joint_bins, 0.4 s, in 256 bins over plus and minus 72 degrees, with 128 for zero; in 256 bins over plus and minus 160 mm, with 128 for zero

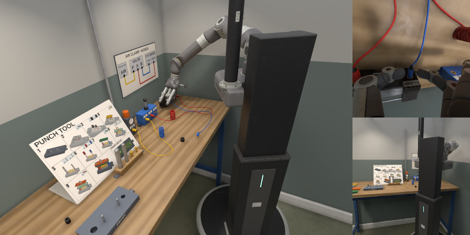R joints -5 78 47 79 -57 50 -111, 532 425 50, -17 25 -95, -88 39 26, 27, tips 0 -26 158, 30 124 158, 0 24 160, -30 122 160. Torso joints 960. Base. Camera -840 387 693, 87 0 -50, -3 -100 -6

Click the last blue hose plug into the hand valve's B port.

135 117 129 151 124 125 118 44 128 128 128 128 128 128 128 128 128 128 127 128 128 128 128 128
